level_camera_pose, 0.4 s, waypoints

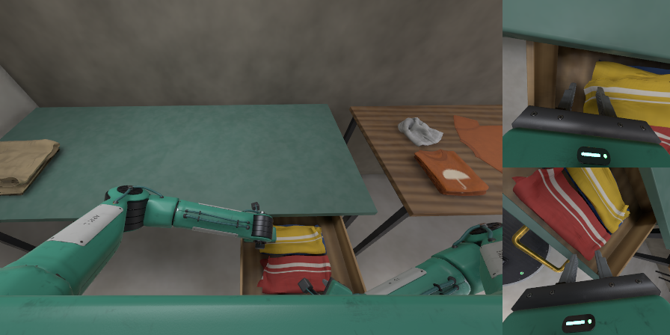R 215 698 105, 12 88 46, 48 -46 75, 34. L 30 791 292, 0 98 20, 100 0 -1, 40. Base. Head 0 50. Camera 1505, 0 77 64, 100 0 0
R554674276512588546548454575034 L508698323500598520600500499040 B500500500 E500500

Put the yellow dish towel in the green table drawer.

R549675268509585551529448581034 L506697323500598520600500499040
